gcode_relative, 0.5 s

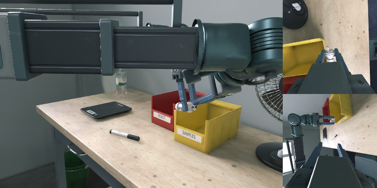R 582 -364 286, 37 80 -46, -15 -44 -88, 52. L 754 -210 167, 1 -26 -96, -100 2 -1, 32. Camera 134 -717 425, 61 75 -27, 78 -63 1

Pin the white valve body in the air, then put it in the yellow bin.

T2 G91 G1 X96.1 Y15.8 Z-4.9 A10.1 B-6.8 C8.1 S22.1
